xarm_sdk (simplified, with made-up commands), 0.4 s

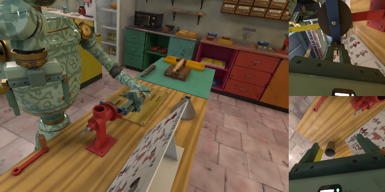R 410 -287 340, 0 0 -100, 50 87 0, 110. L 487 39 151, 1 -100 1, 34 -1 -94, 16. Base. Camera 799 -523 622, -32 80 -51, 90 43 10
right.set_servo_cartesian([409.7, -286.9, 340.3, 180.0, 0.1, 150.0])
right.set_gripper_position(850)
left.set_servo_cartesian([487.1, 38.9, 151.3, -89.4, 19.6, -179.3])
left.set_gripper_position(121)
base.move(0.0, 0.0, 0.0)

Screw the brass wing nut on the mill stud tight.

right.set_servo_cartesian([409.4, -287.0, 340.4, 179.9, 0.2, 150.0])
left.set_servo_cartesian([487.3, 38.7, 151.1, -89.3, 30.3, -179.3])
left.set_gripper_position(0)
base.move(0.0, 0.1, 0.0)
